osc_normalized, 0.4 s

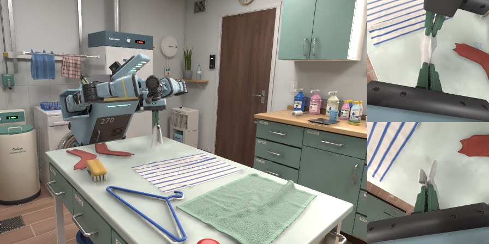R 625 -76 1024, 3 10 -99, -73 -68 -9, 3. L 557 -17 1021, 47 -37 -80, -72 -68 -10, 2. Base. Camera 1631 -963 1300, -66 72 -20, 73 68 3

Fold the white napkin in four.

[0.040, -0.053, -0.001, 0.031, -0.049, -0.295, 0.90, 0.103, -0.013, -0.006, 0.027, -0.032, -0.310, 1.00, 0.000, 0.000, 0.000]
